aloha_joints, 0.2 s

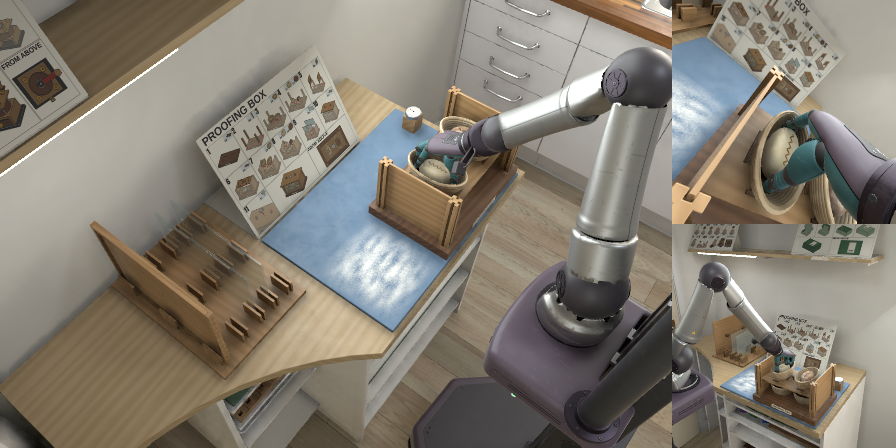R joints 52 30 26 118 -97 -8 62, 487 -168 160, 2 -4 -100, 100 5 2, 85, tips 15 -2 126, 23 100 126, 6 96 126, -10 41 61, -22 40 55. Torso joints 812. Base. Camera 37 675 1283, 39 -42 -82, -74 -67 -1
[0.912, 0.531, 0.448, 2.066, -1.696, -0.131, 1.084, 0.89, 0.015, -0.002, 0.126, 0.023, 0.100, 0.126, 0.006, 0.096, 0.126, -0.010, 0.041, 0.061, -0.022, 0.040, 0.055, 0.812, 0.000, 0.000, 0.000]

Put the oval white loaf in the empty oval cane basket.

[0.912, 0.532, 0.448, 2.065, -1.696, -0.130, 1.085, 0.90, 0.015, -0.001, 0.126, 0.023, 0.101, 0.125, 0.006, 0.096, 0.126, -0.010, 0.041, 0.064, -0.021, 0.040, 0.059, 0.812, 0.000, 0.000, 0.000]
